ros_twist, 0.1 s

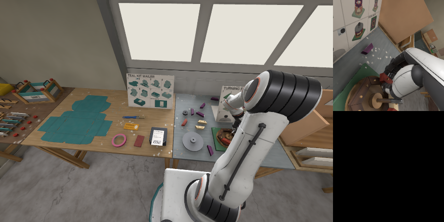R 468 -311 85, -24 -1 -97, 1 -100 1, 18, tips 21 47 176, 34 86 178, 9 86 177, -14 61 79, -31 59 72. Base. Camera 19 162 799, 65 6 -76, 9 -100 0

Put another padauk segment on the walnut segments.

twist: {linear: {x: -0.007, y: -0.008, z: -0.030}, angular: {x: 0.00, y: 0.00, z: 0.00}}
gripper: {position: 0.003}
thumb: {thumb_x: 0.000, thumb_y: 0.000, thumb_z: 0.000}
index: {index_x: 0.000, index_y: 0.000, index_z: 0.000}
middle: {middle_x: 0.000, middle_y: 0.000, middle_z: 0.000}
ring: {ring_x: 0.000, ring_y: 0.000, ring_z: 0.000}
little: {little_x: 0.000, little_y: 0.000, little_z: 0.000}
cmd_vel: {linear: {x: 0.000, y: 0.000}, angular: {z: 0.00}}
